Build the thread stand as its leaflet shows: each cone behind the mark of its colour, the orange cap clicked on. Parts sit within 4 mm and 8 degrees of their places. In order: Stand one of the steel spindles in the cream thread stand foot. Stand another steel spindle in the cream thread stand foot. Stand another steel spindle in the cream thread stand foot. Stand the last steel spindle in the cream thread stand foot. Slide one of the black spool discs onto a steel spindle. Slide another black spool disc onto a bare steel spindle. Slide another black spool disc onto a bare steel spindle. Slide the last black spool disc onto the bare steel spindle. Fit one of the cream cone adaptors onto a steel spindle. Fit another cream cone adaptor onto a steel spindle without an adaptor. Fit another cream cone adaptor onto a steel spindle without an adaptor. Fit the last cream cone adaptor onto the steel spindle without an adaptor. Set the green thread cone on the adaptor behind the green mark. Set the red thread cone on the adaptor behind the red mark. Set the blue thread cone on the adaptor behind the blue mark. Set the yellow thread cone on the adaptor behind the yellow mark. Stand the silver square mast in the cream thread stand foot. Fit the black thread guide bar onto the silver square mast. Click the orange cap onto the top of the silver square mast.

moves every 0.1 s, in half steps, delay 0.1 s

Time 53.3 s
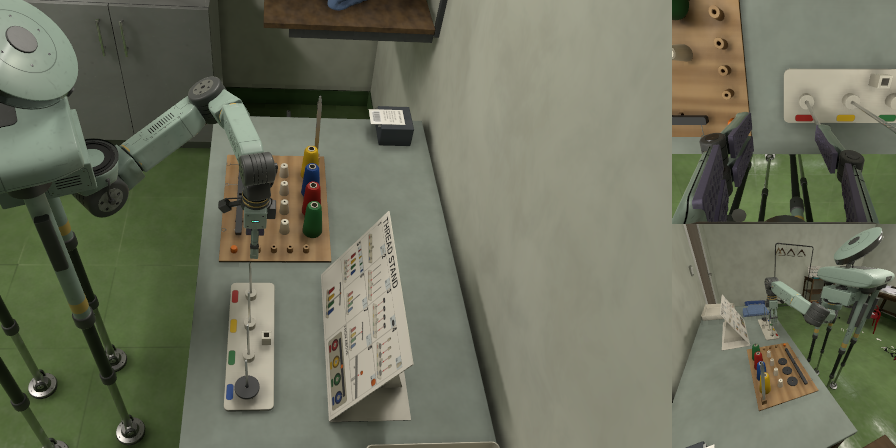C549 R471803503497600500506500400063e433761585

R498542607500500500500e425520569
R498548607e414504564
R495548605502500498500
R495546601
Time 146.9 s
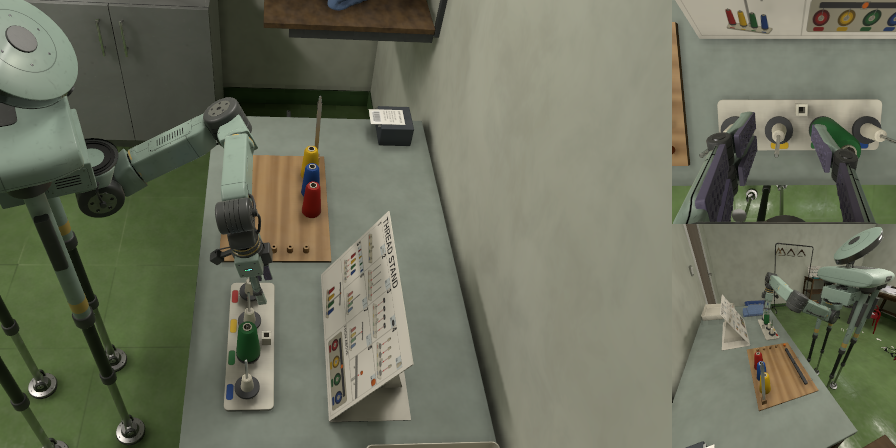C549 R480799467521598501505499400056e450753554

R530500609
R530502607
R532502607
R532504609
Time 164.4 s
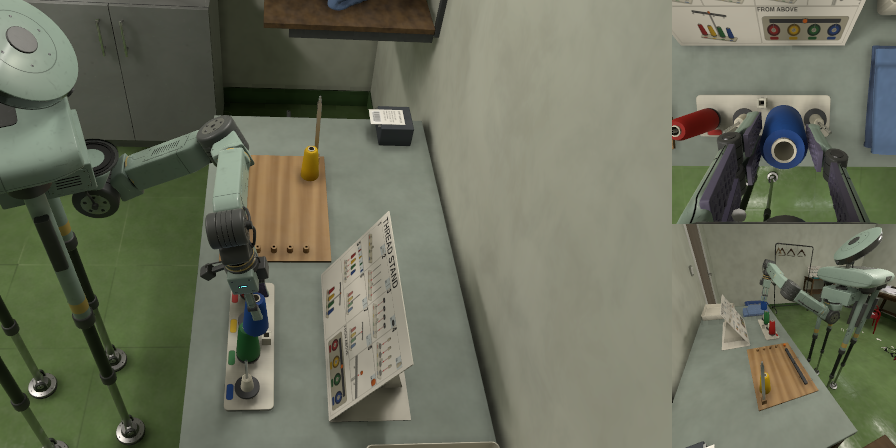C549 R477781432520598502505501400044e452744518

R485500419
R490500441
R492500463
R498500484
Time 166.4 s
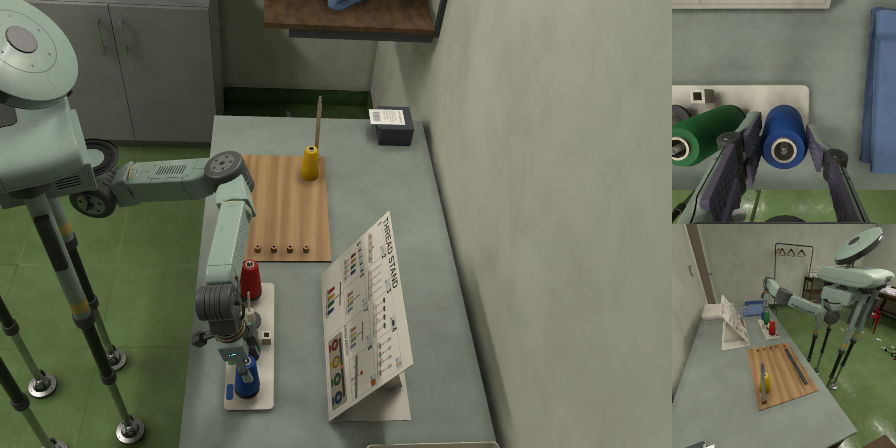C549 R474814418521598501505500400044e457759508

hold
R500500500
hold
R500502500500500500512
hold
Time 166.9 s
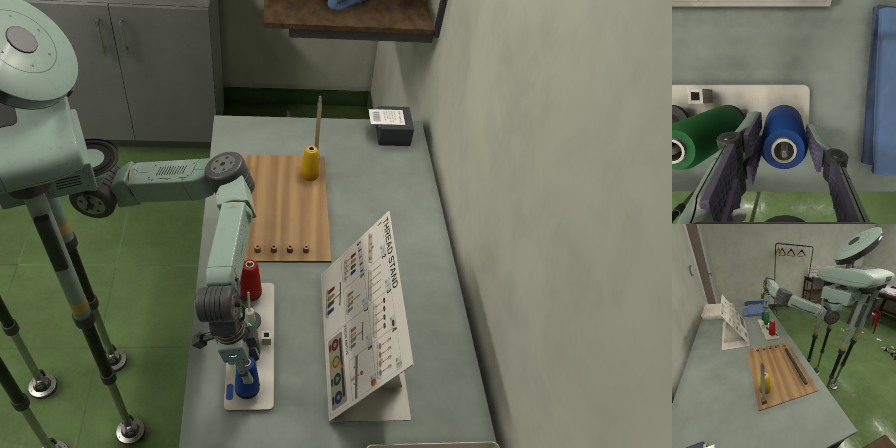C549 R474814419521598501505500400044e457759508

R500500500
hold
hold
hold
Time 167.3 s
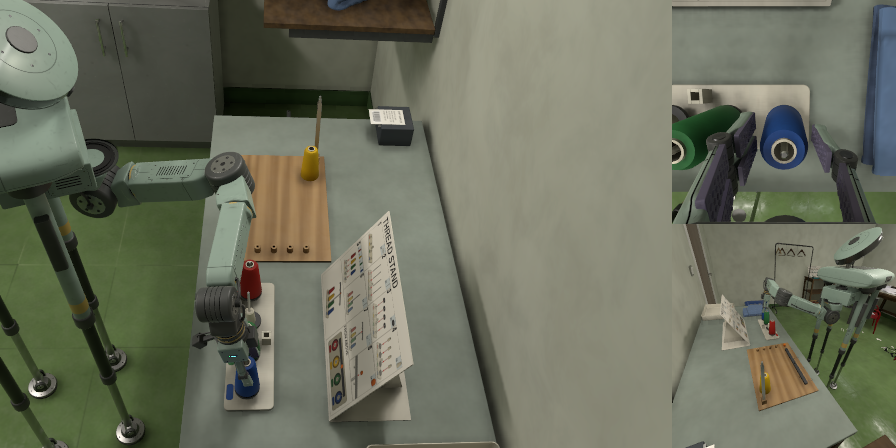C549 R474814419521598501505500400056e457759508

R500482500
R500460502
R501438508
R502430522
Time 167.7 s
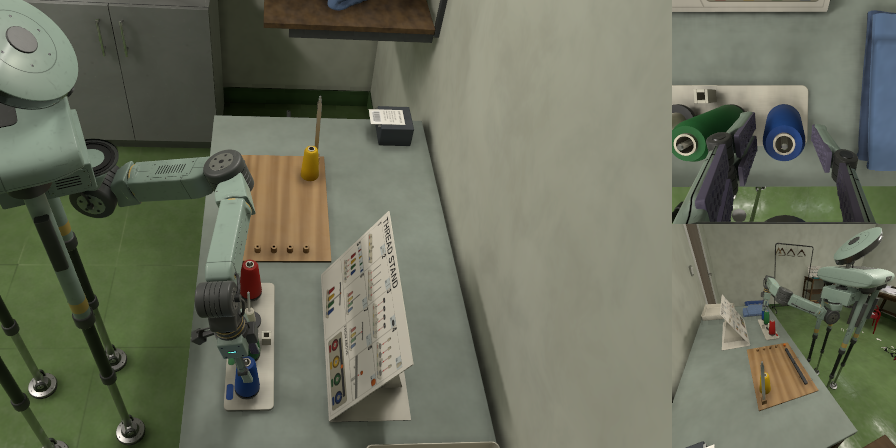C549 R474805420521598501505500400056e456755508

R509446549500498500500
R515470581
R519490601500498500500
R518496609500498500500
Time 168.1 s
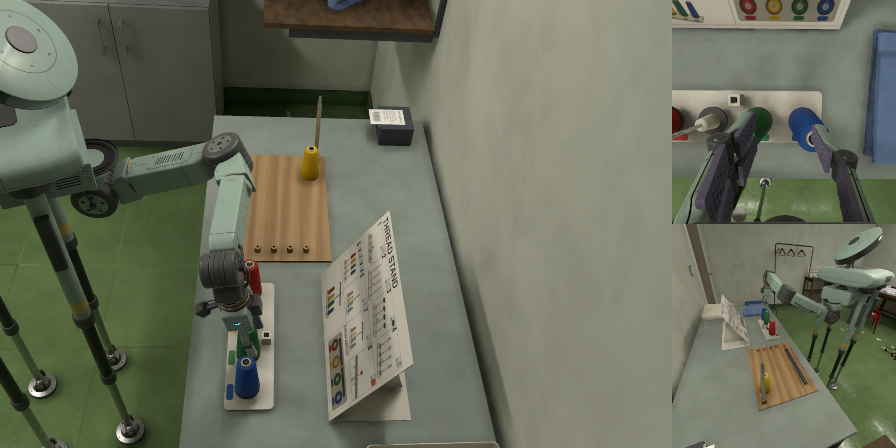C549 R477799437521598501507499400056e456751523

R518500609
R518502611502496502500
R520502614
R520502612
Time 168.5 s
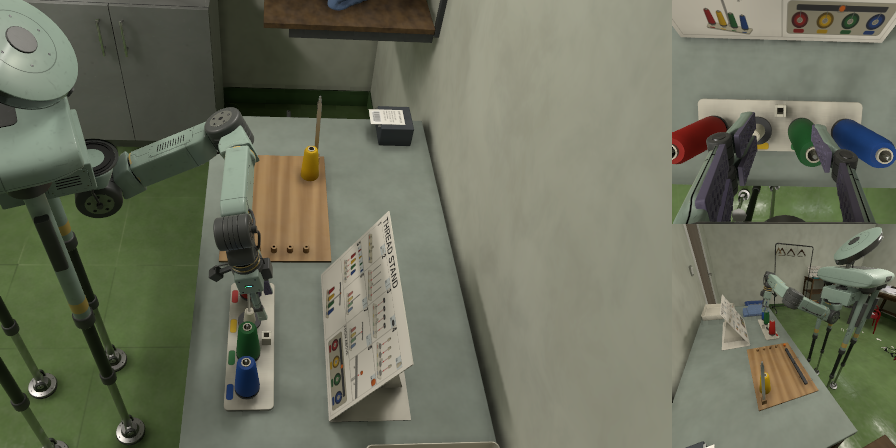C549 R481799457521598501508500400056e453752544

R518500613500498500500
R518500609500496500500
R518500611502496502500
R518502609
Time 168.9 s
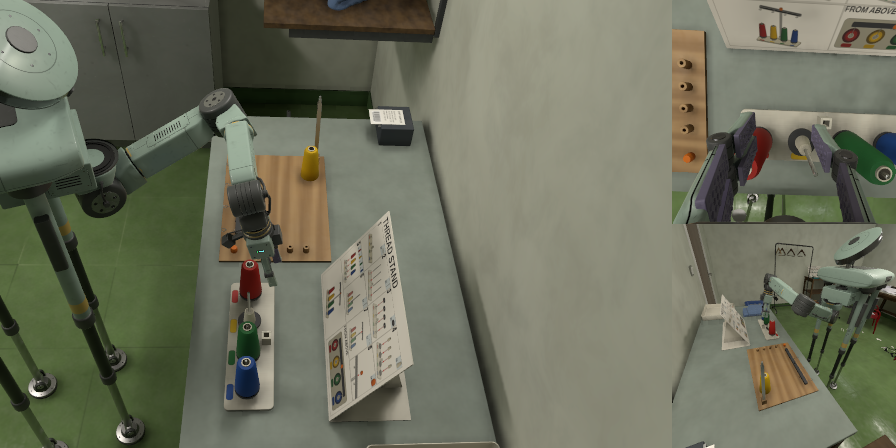C549 R485799480521598501510499401056e446754564

R520502612502498502500
R520502610500496500500
R520504610
R518504611502498500500
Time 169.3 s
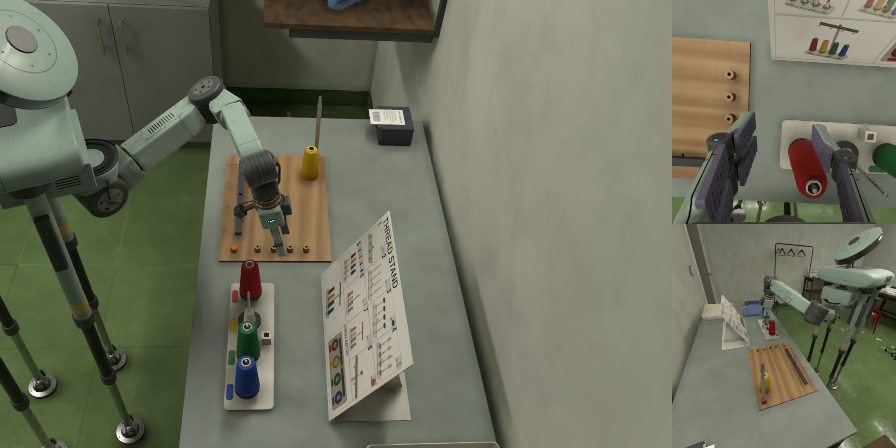C549 R489800503521598501512499401056e435759581

R518506613502498500500
R518508609502496500500
R518510611
R518508609
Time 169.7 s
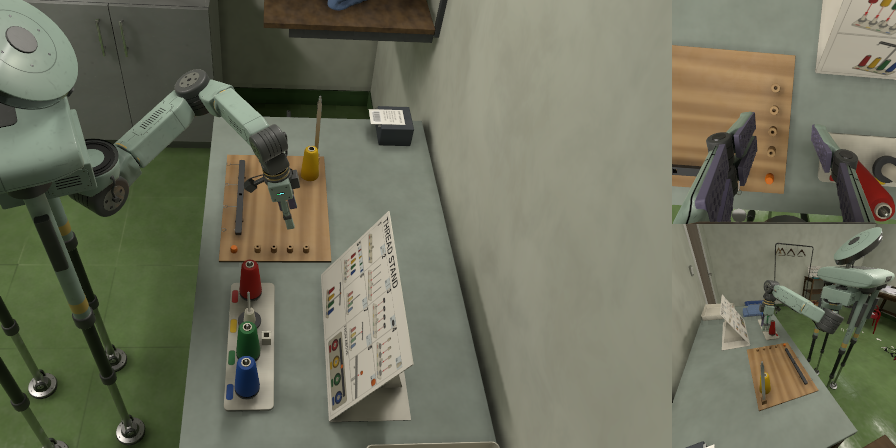C549 R493801529521598503514500401056e424764593

R520508610500498502500
R520510608500496500500e459526533
R518510609502496500500e459526531
R518510611
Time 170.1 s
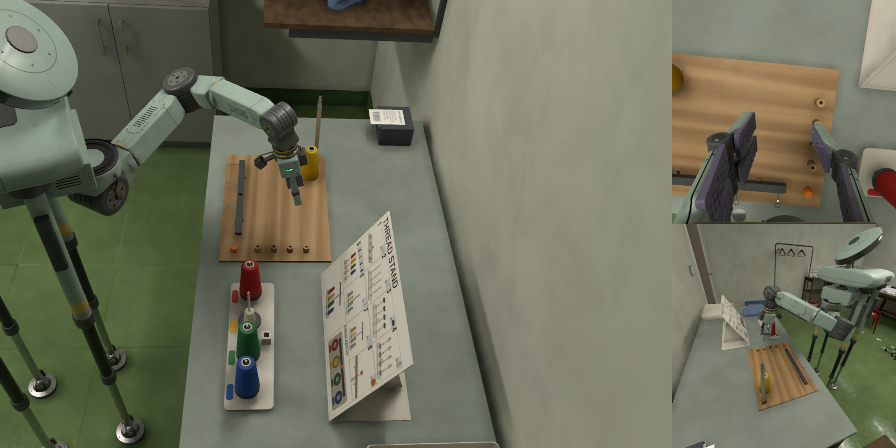C549 R496803550520598503515499401056e415769600

R518508611502498500500
R520508610500496500500
R520508608
R518510611
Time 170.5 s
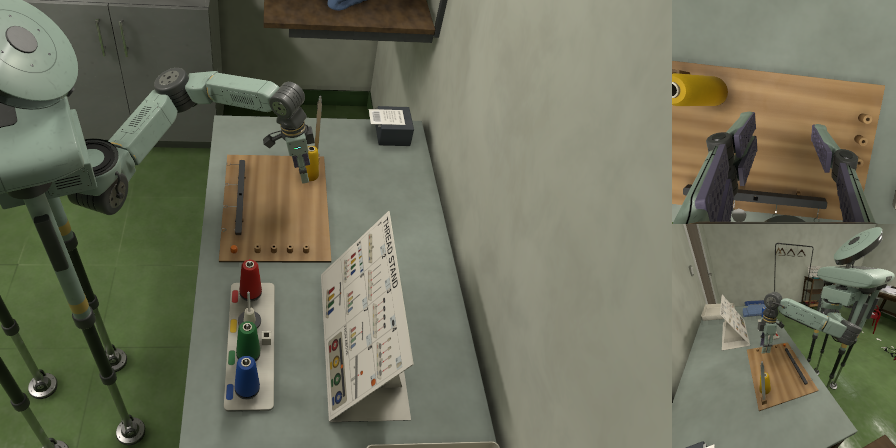C549 R501805576520598503517499401056e409772604

R518510607502498500500
R518508607502496500500
R516506595
R514506577502498498500
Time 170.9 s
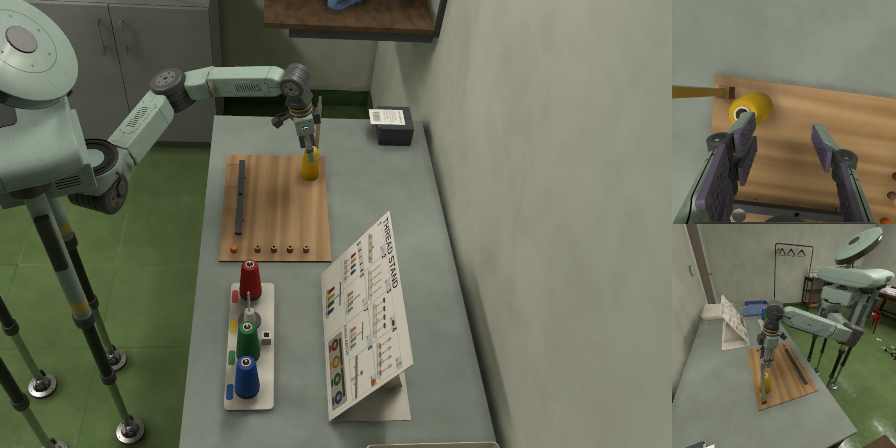C549 R504807595519598503519499402056e406774605

R510504555
R506502536
R504500516
hold
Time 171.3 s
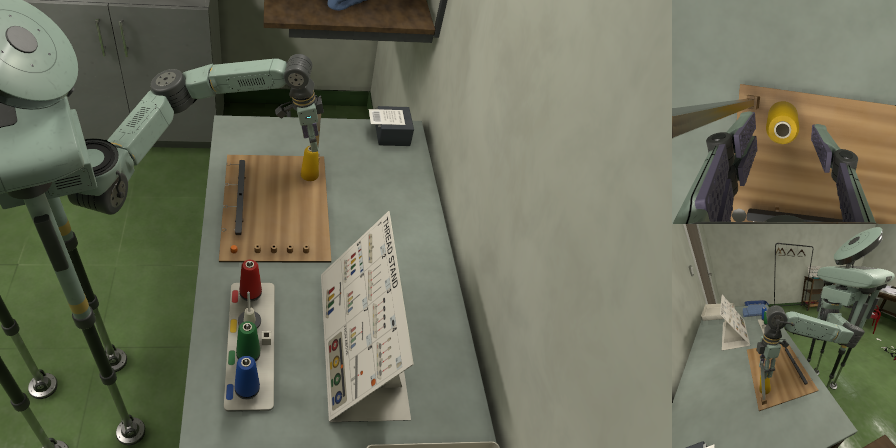C549 R505807603520598504519500402056e406774605

hold
hold
hold
R500514500
R500528500
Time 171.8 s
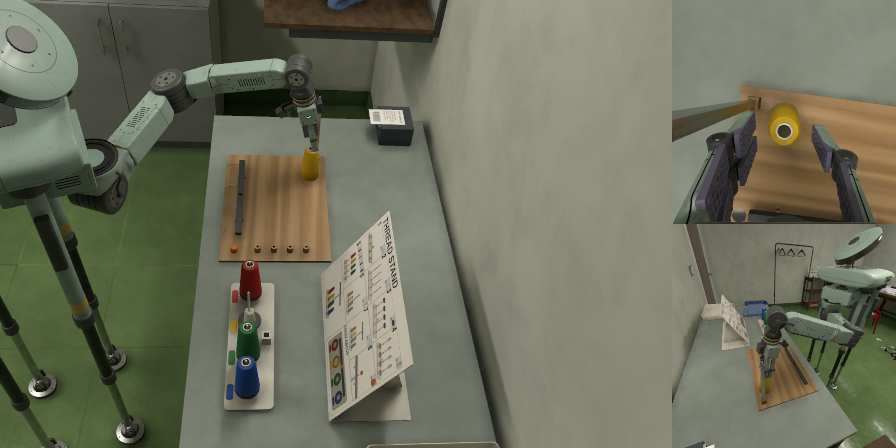C549 R505808603521598504519500402056e406774606

R500544500
R502550500
R502544500
R500536500
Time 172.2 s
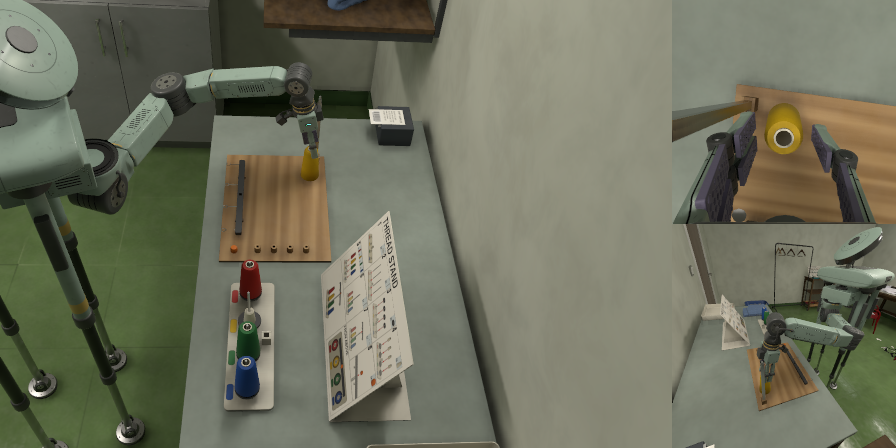C549 R506817603520598504519500402056e406779607

R500524500
R500514500
hold
hold
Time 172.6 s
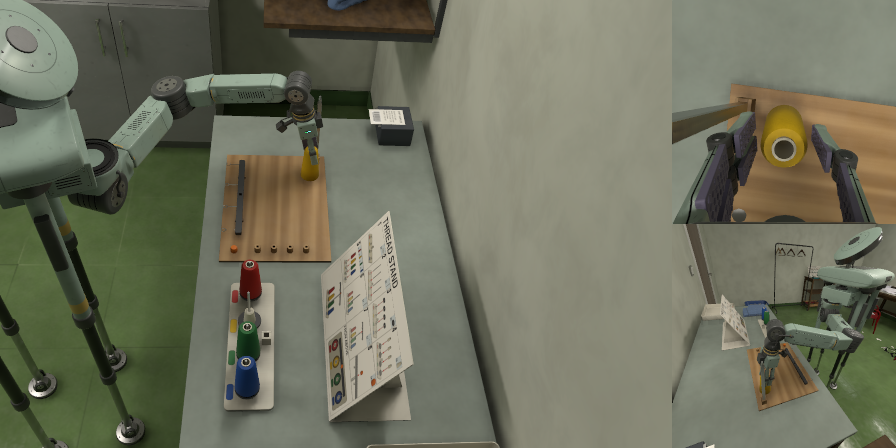C549 R506821603520598504519500402056e405781607

R500500500500500500479
hold
hold
hold
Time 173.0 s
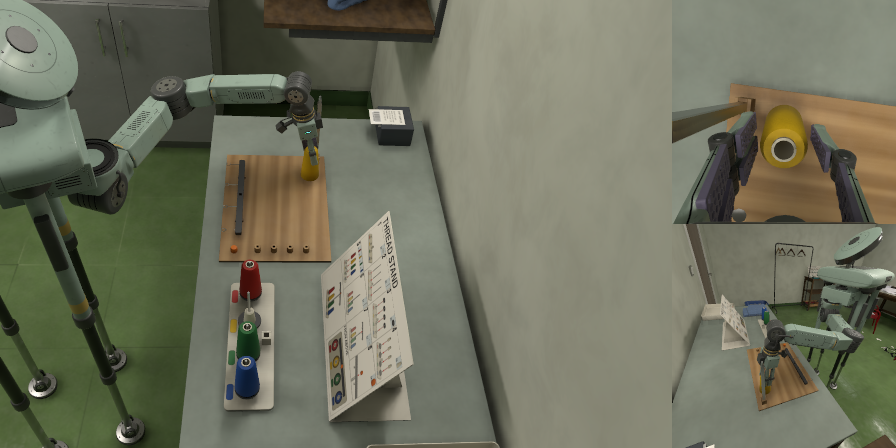C549 R506821603521598504519500402048e405781607

hold
hold
hold
hold
R500482500
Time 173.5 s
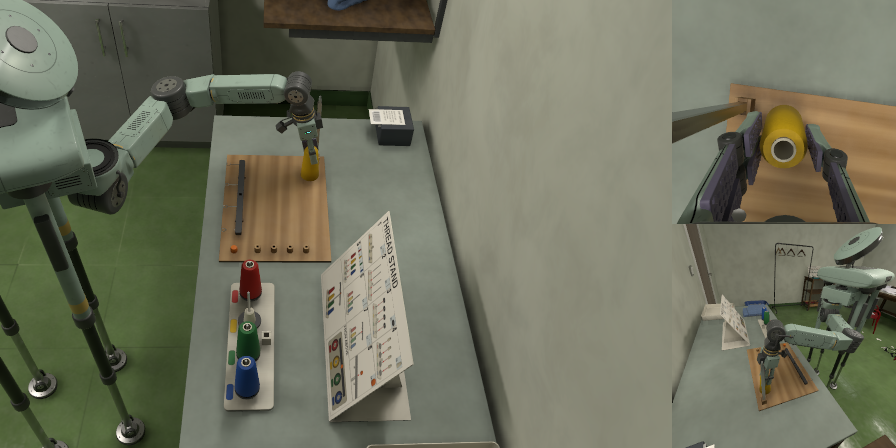C549 R506821603521598504519500402043e405781607

R498460498
R496436482
R492426463e505468493
R485438433500502500500
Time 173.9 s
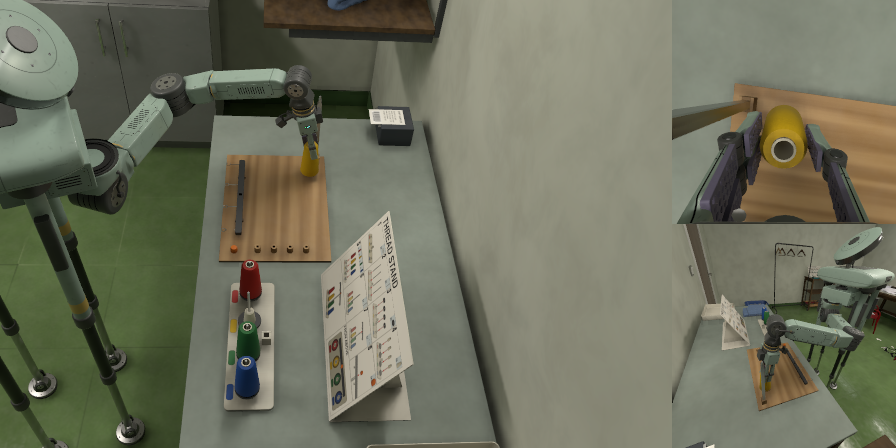C549 R505810600521598504519500402043e406776606

R478458410
R475468396500502500500
R472468390498504502500
R472468390498504502500
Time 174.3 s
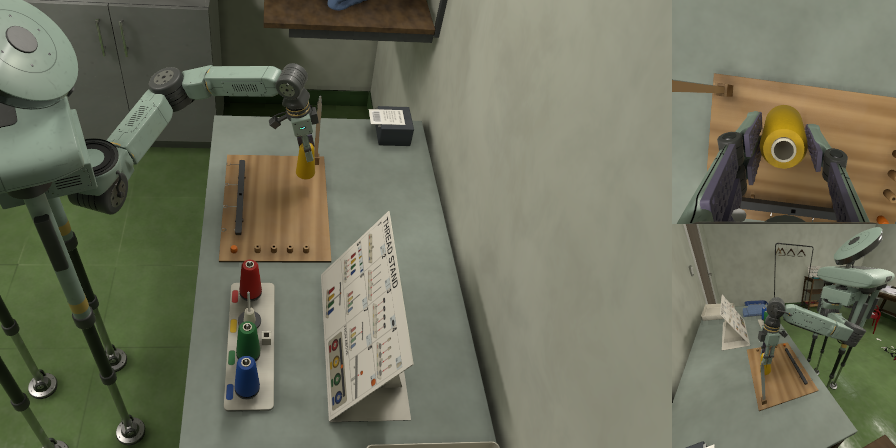C549 R500803582521598504518501402043e406771605

R474470392498504500500
R474470392
R474470392498504500500
R474470392
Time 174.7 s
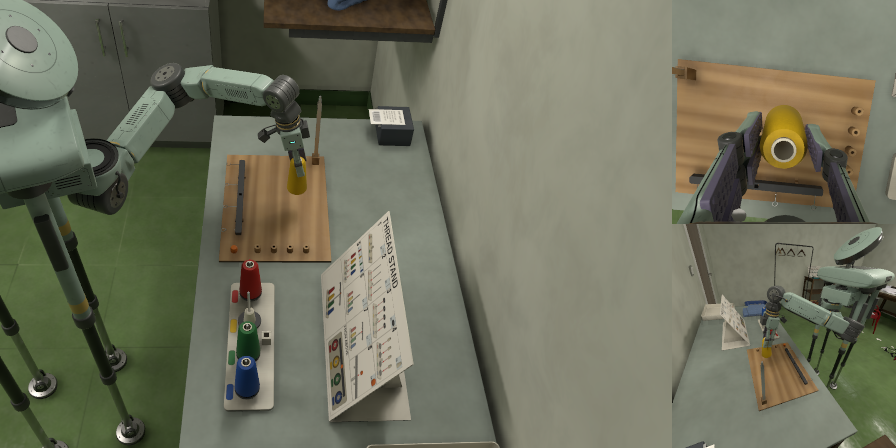C549 R495796560521598504516500401043e410766602

R474470390500504502500
R474470390500504502500
R474470390
R474470392498504500500
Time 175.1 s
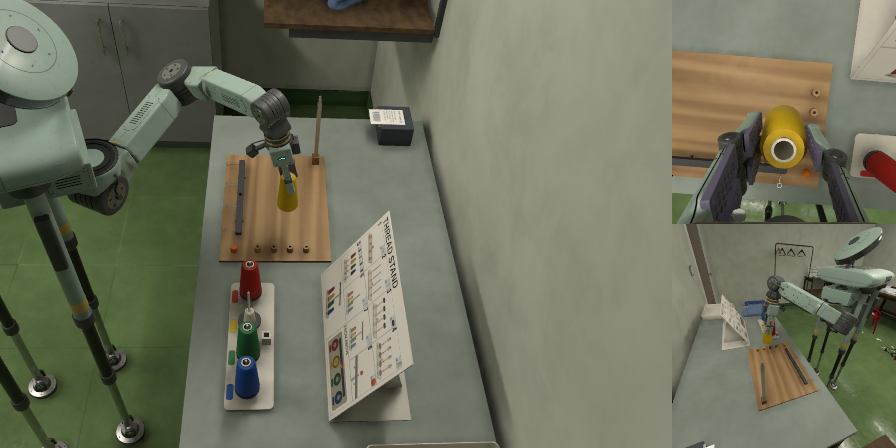C549 R489790537521598503513501401043e418758595

R474468390
R474470394498504500500
R474472394
R474478392500504500500
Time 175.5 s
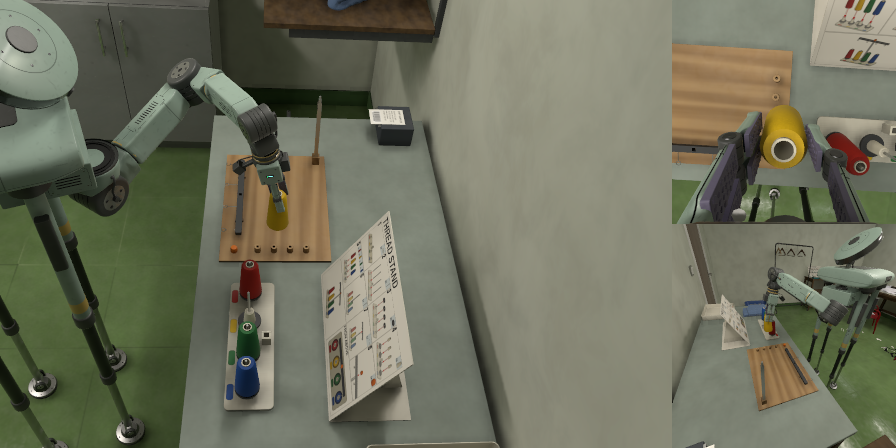C549 R484784515521598502511500401043e427750585

R474482388500504500500
R474490388
R474494388498504500500e557494427
R474498390e562510423
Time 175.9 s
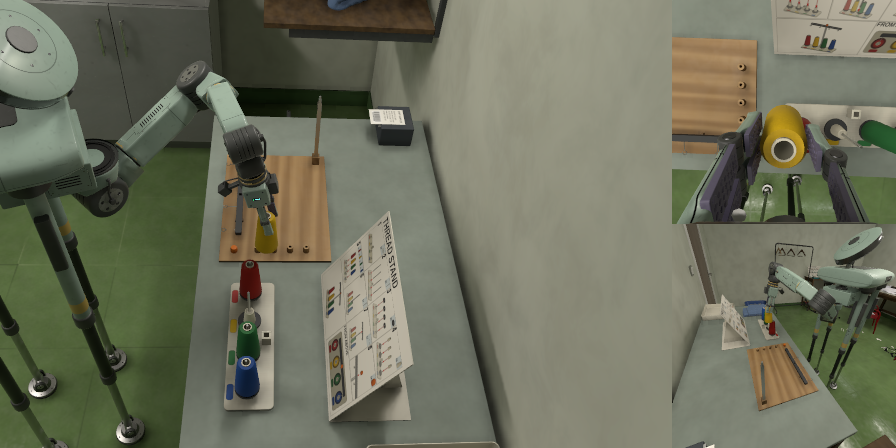C549 R478781491521598503509501400043e437745570

R474502394498504500500e552502420
R476502404
R479498418e531496432
R486500441500502498500e529512449
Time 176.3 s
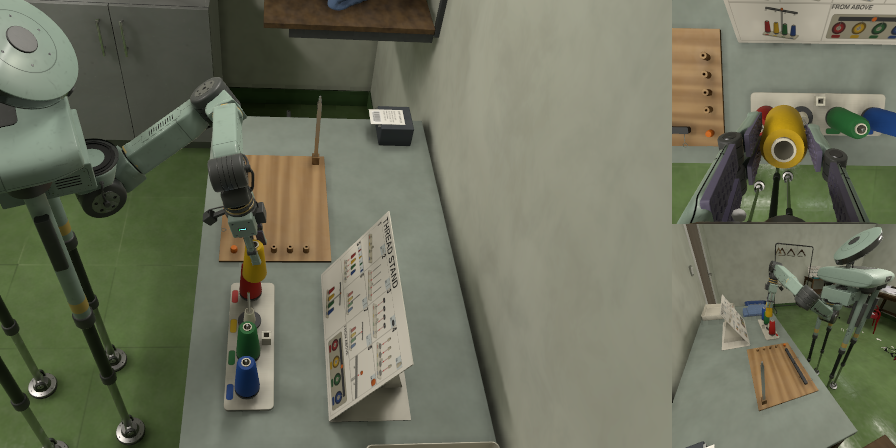C549 R473781470520598502507500400043e446744554

R492500463e522516465
R496500484e513512487
Re504506498
hold
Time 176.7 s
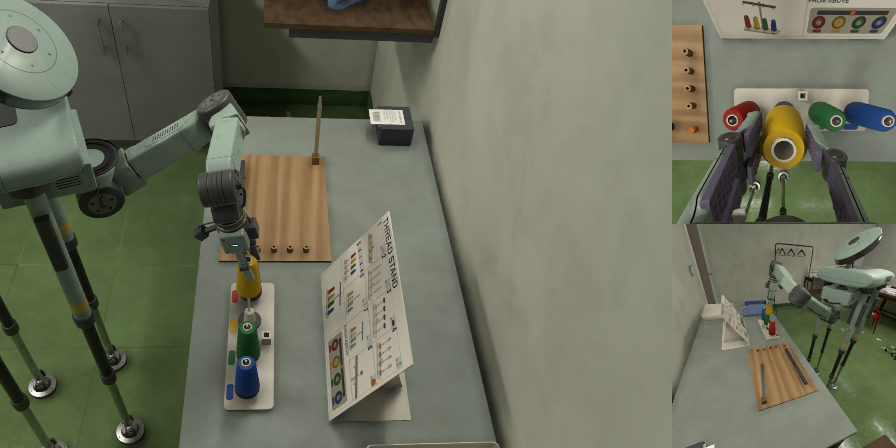C549 R472781463521598501506500400043e449746549

hold
R500518500
R500540500
R500560500
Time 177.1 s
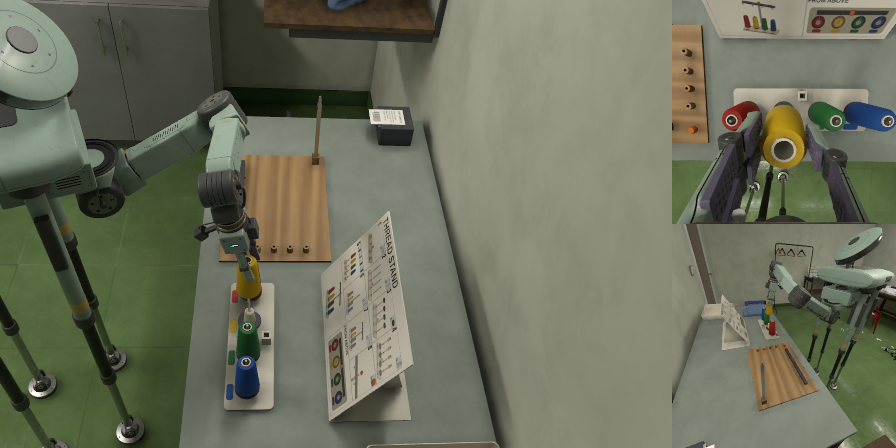C549 R471784463521598502506500400043e449748549

R500570502
R500576500
R500576500
R500574500
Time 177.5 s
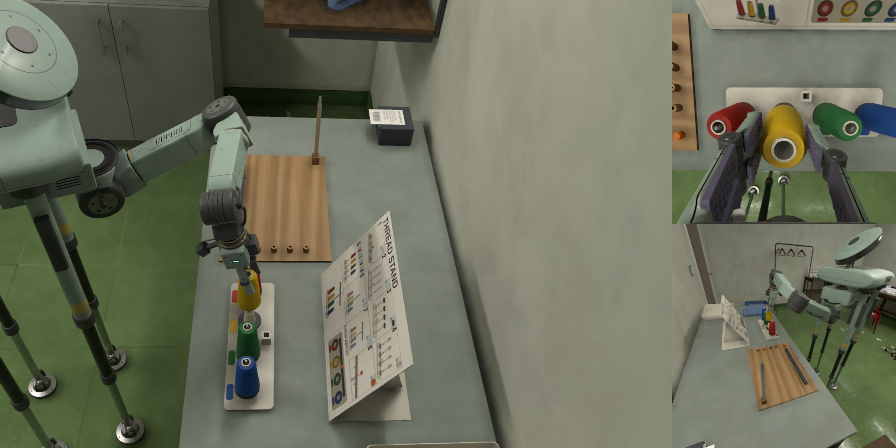C549 R472799463521598502506500400043e452755551

R500564500
R500550502
R498534500
R498522500
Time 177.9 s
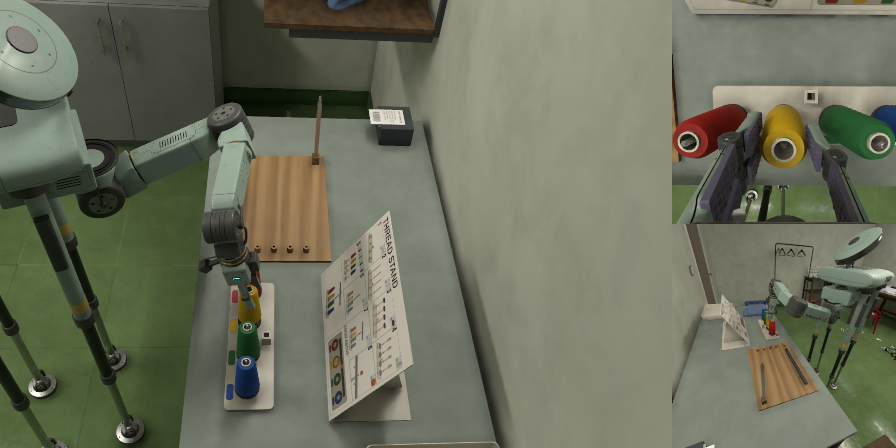C549 R472811464521598502506500400043e453759553

R500518500
hold
R500504500
hold
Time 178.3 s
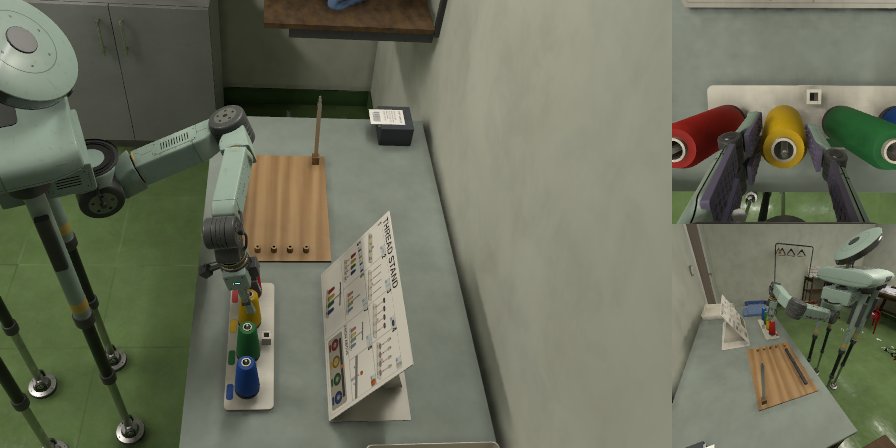C549 R472814463521598501506500400043e454760553

hold
R500502500500500502513
hold
hold
hold
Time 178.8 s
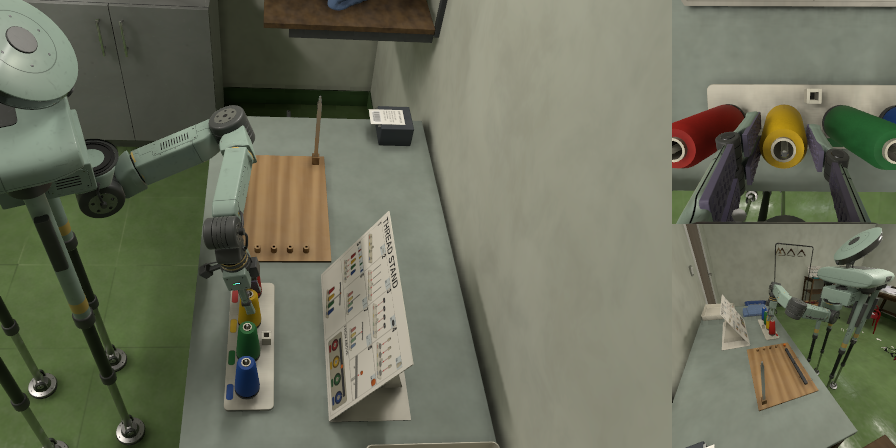C549 R472814463520598502506500400052e454761553

hold
hold
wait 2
R500480500
R500456502500500500480
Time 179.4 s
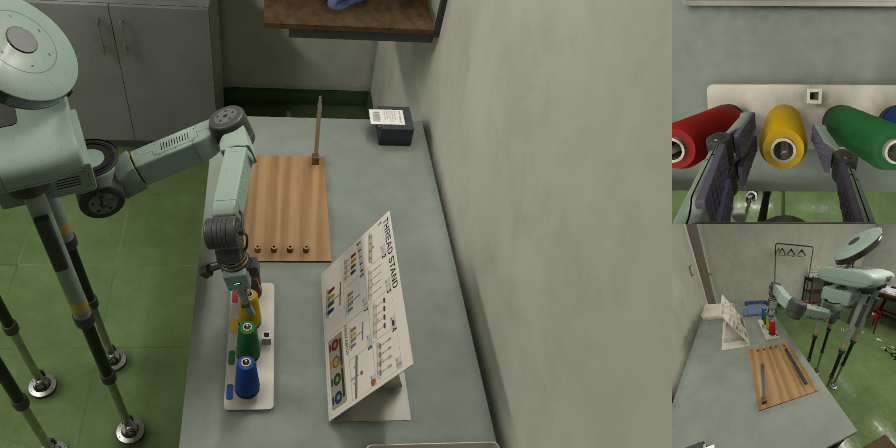C549 R472814463520598502506500400056e454760553

R503434512
R507430525500496500500
R516448557500484500500
R524474588500472500500
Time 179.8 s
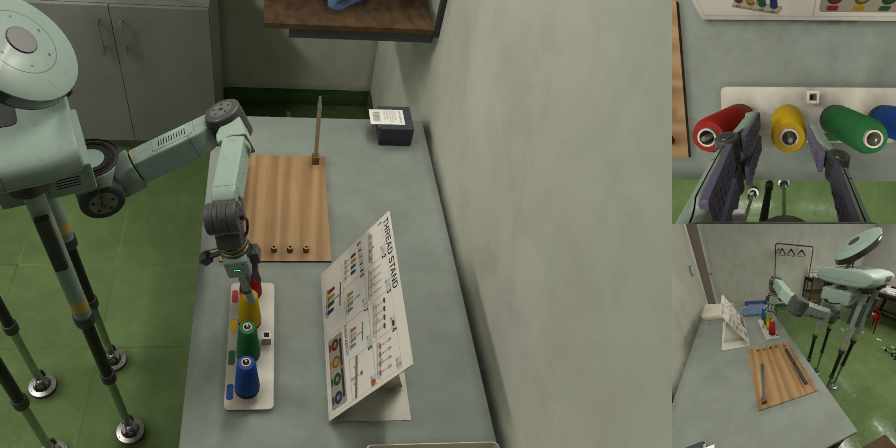C549 R473801467521598502508500400038e450755557

R528492608500466500500
R530498613500464500500
R530498613500464500500
R531498615500464500500
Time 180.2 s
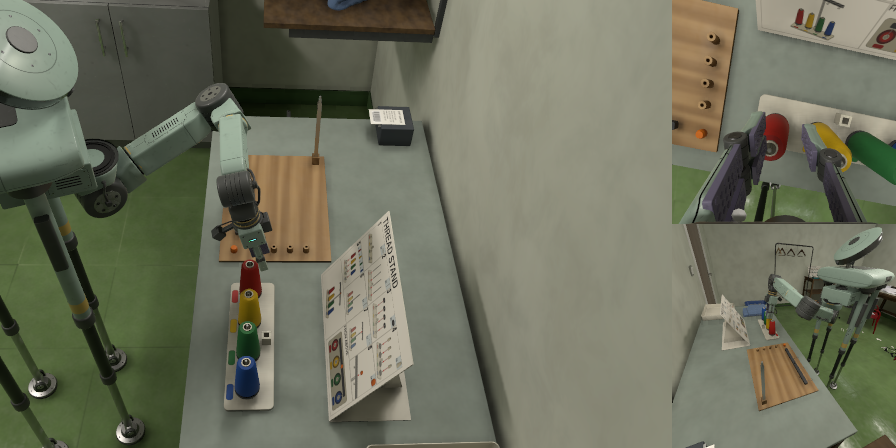C549 R478799489520598506532499405036e441755573

R531500617500464500500
R530500613500464502500
R530500611502464502500
R530500613502464500500
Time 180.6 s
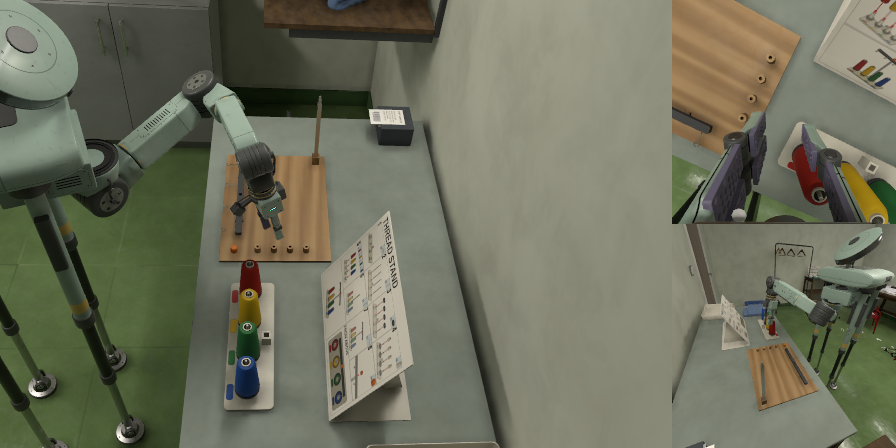C549 R485799513517598510555499417036e430757585

R530498613500464500500
R531498615500462500500
R531498615502464500500
R528500614502464500500e471510525
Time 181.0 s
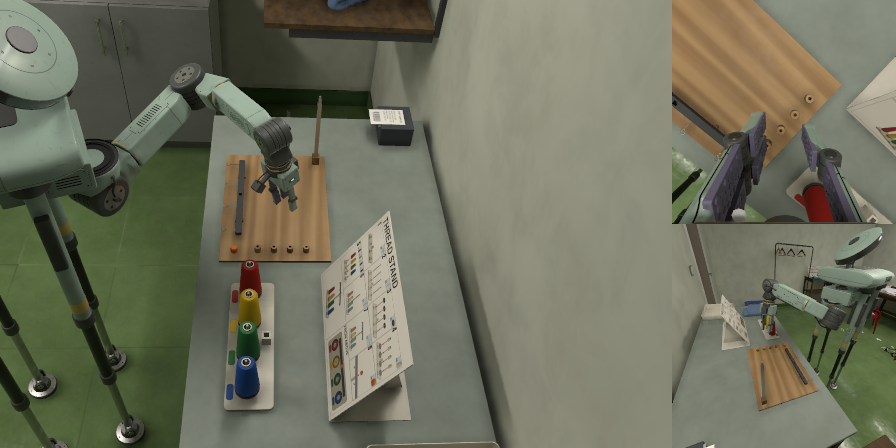C549 R491799537513598514575499434036e421758593

R528500612500464500500
R530500613500464500500
R530498613502464500500
R531498615502464500500
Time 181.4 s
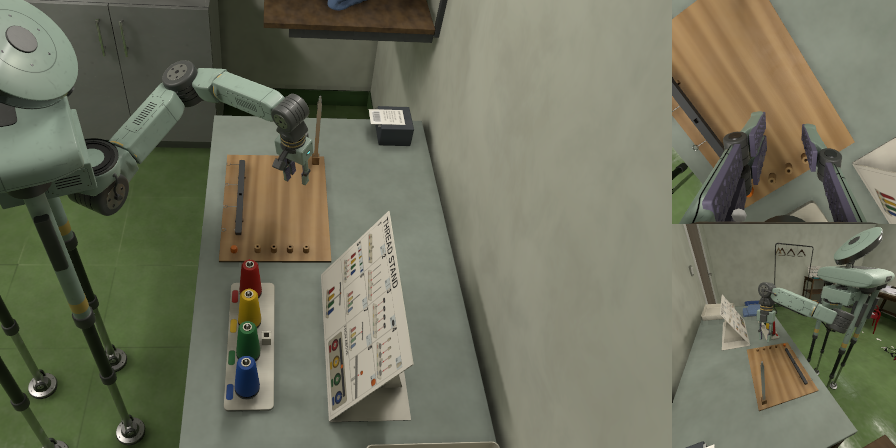C549 R497798561509598516590500456036e417760597

R530498613502464500500
R530498613502464500500
R530498613502464500500
R530498609502466500500
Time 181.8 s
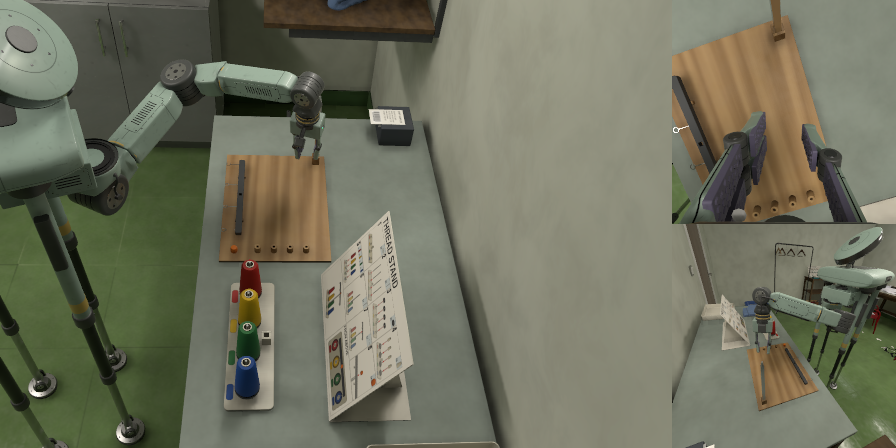C549 R504798585503598518598501481036e417760596

R526498596502470498500
R525498580502474498500
R519498560502480498500
R514500537502488500500
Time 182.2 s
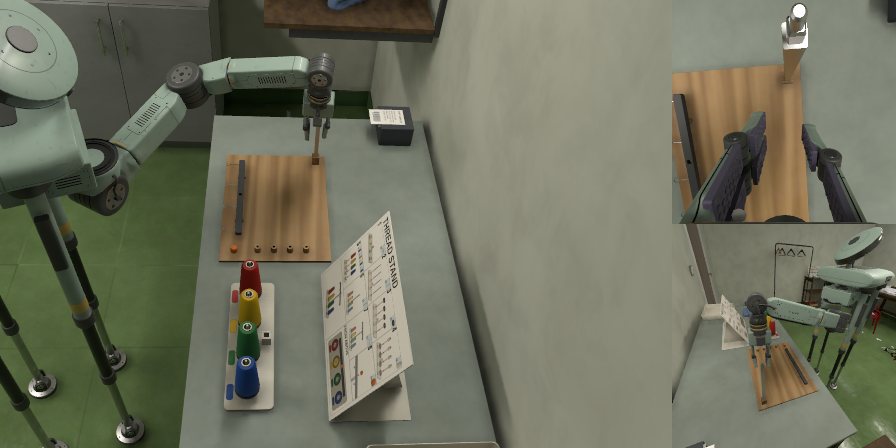C549 R508798604499598518600501502036e422761593

R506500515
R502498504
R502498500502500498500
hold
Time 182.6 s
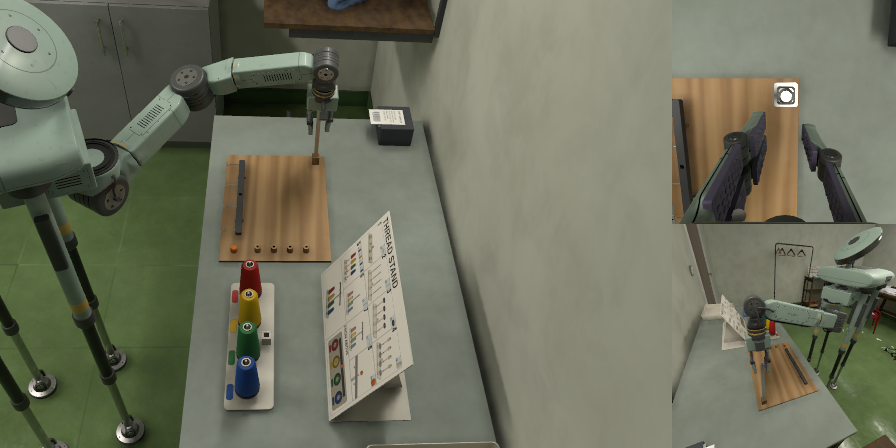C549 R509798608498598519600501505036e423760593

hold
hold
hold
R500500516500500500492
R498500534
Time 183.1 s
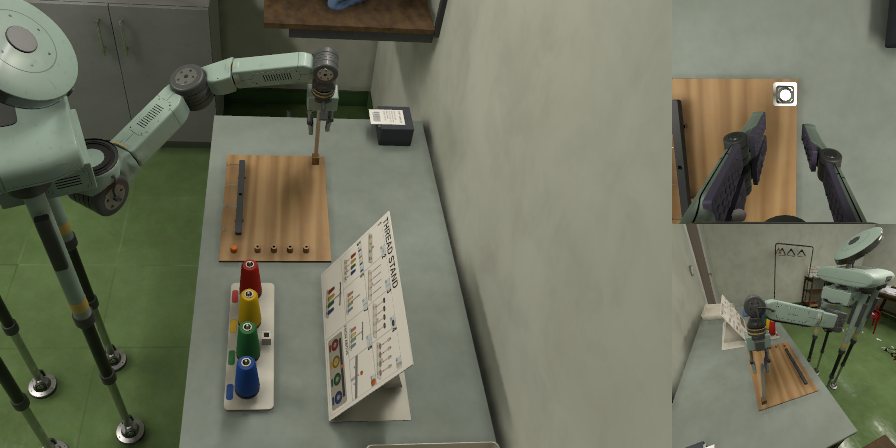C549 R510798608499598519600500505036e423760593

R497502547
R497502547
R498500534
R498498522
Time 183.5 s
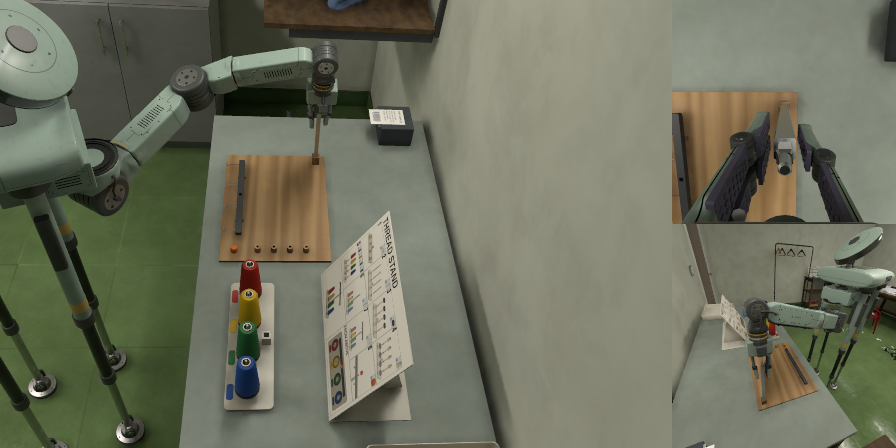C549 R509798617499598519600500506028e423761593

hold
hold
hold
R500500502500500500478
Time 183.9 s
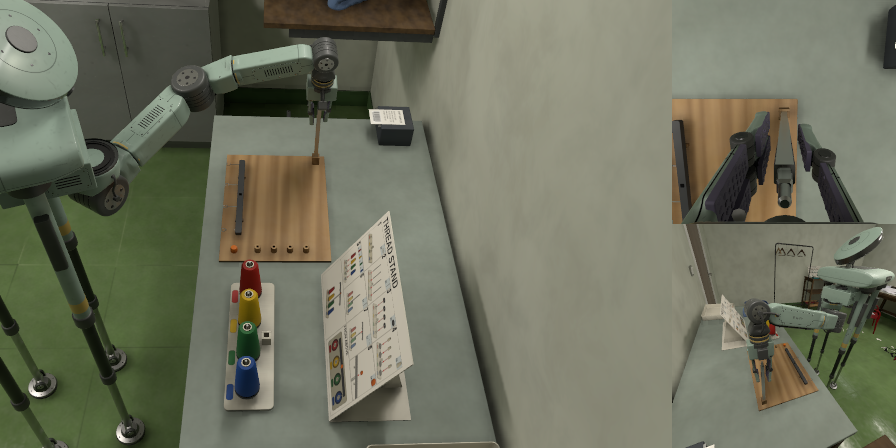C549 R509798619499598519600500506028e424761593

hold
hold
hold
hold
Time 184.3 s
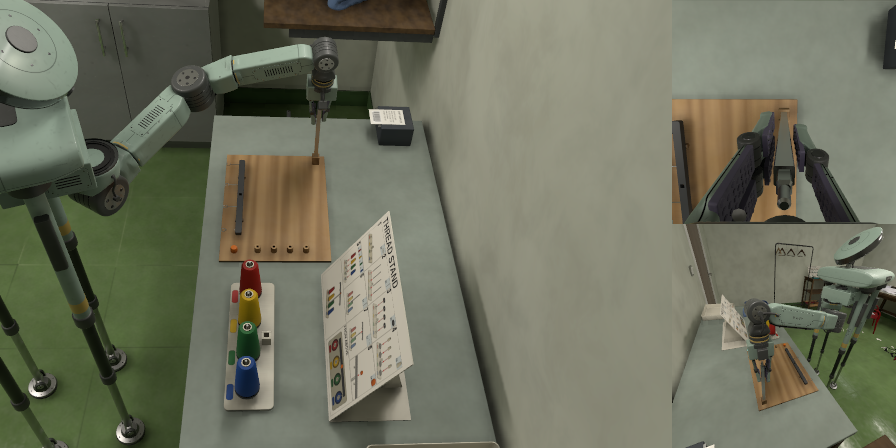C549 R509798619499598519600500505012e424761592

hold
hold
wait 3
R500482500
R500464498
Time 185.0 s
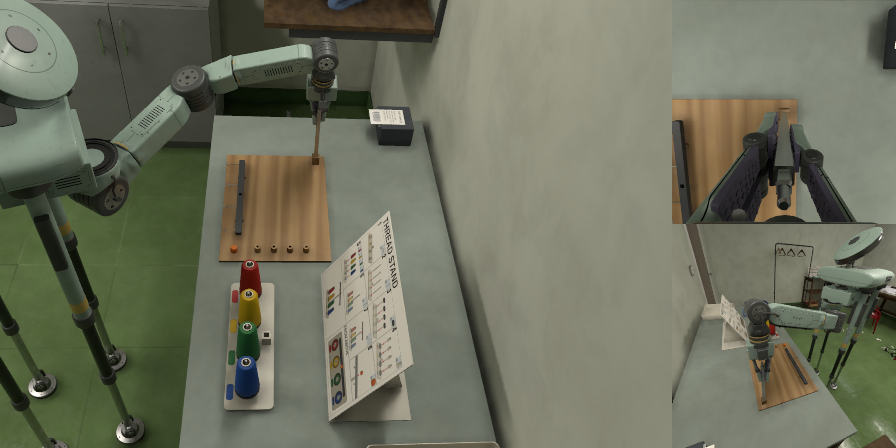C549 R509798619499598519600500506011e424761592

R500446496
R499444490
R496456466
R489474439
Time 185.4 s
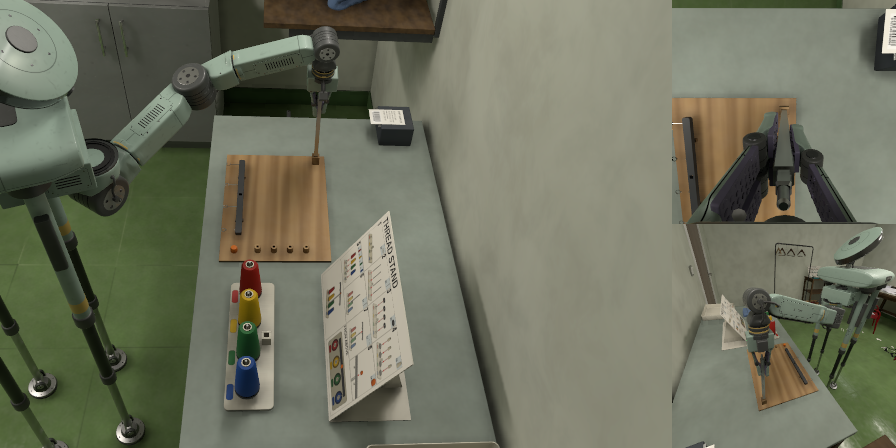C549 R509787617499598519600500506011e425755589

R484488409
R480496392
R482500385
R481500383
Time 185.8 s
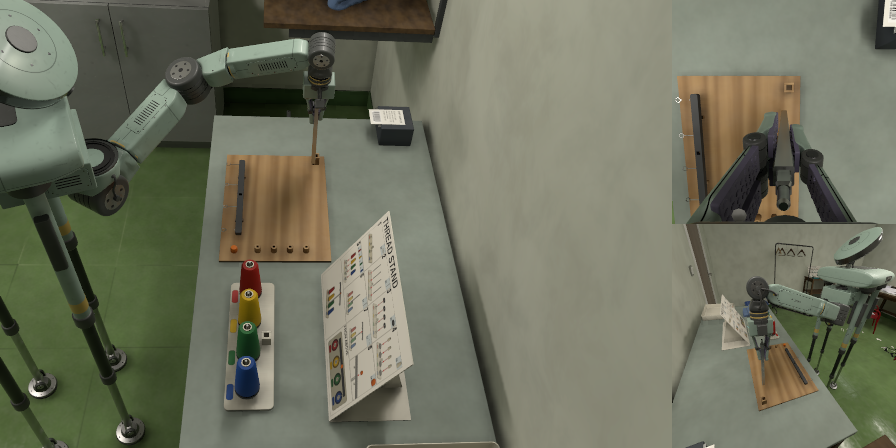C549 R505785595499598520600500505011e420753591

R481500383e502500498
R479500384
R482500385
R481500383
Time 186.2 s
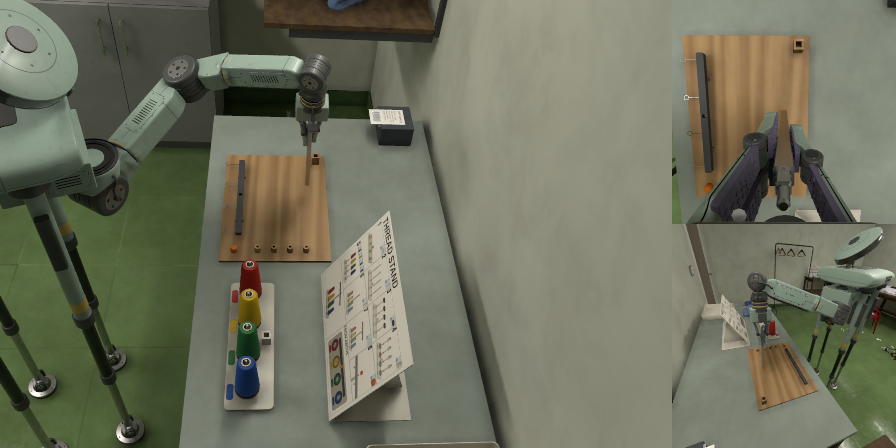C549 R502785574499598520600500505011e421752590

R481500381
R481500383
R482500385
R482500385
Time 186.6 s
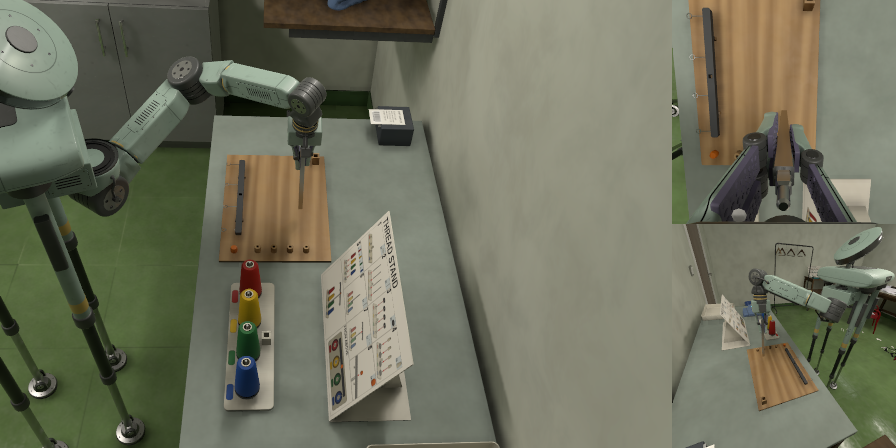C549 R498785550499598520600500506011e426750585

R479500382
R482500385
R482500385
R481500383
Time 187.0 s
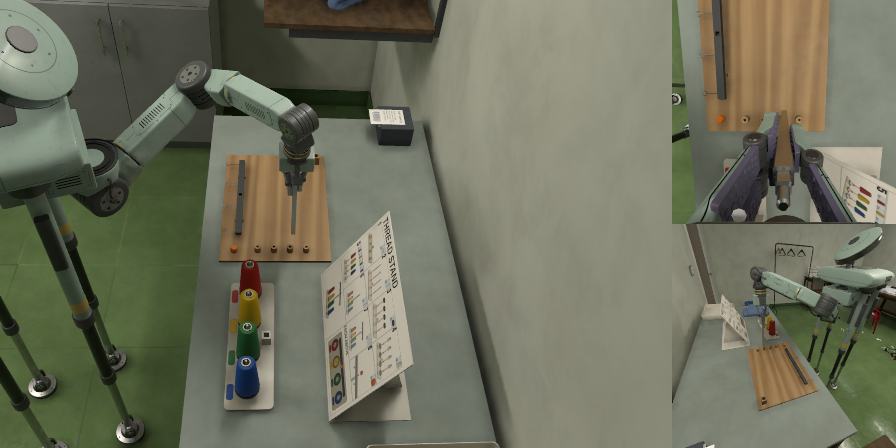C549 R494785526499598519600500506011e434747575

R481500383
R483502385
R484502385
R483500383
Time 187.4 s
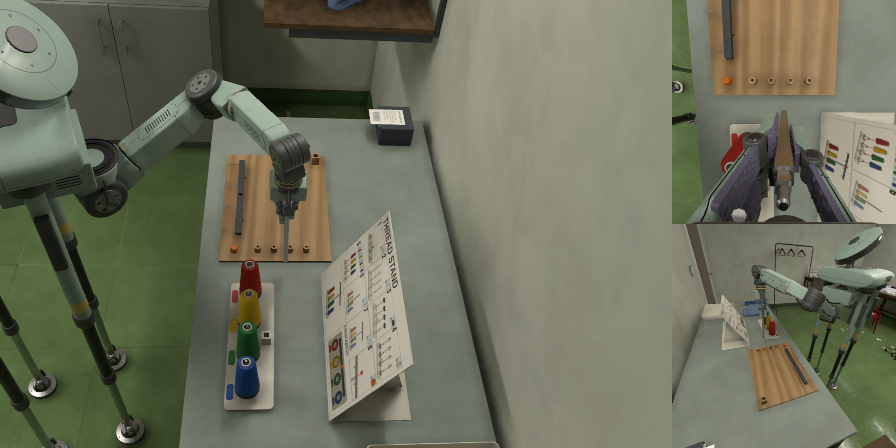C549 R490786502499598520600500506011e442745561

R483500383
R484500385
R483502385
R484502385
